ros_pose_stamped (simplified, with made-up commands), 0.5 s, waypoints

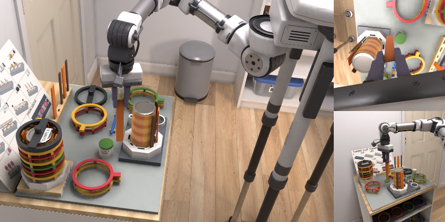R 644 177 259, 0 3 -100, 94 34 1, 21. Base. Camera 470 1077 1005, 3 -77 -64, -99 -11 8
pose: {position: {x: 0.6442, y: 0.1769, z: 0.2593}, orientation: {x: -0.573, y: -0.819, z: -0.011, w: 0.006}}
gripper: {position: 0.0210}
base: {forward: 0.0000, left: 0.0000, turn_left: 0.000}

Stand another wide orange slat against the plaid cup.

pose: {position: {x: 0.5788, y: 0.1741, z: 0.2357}, orientation: {x: -0.700, y: -0.714, z: -0.012, w: 0.010}}
gripper: {position: 0.0000}
base: {forward: 0.0000, left: -0.0001, turn_left: 0.000}
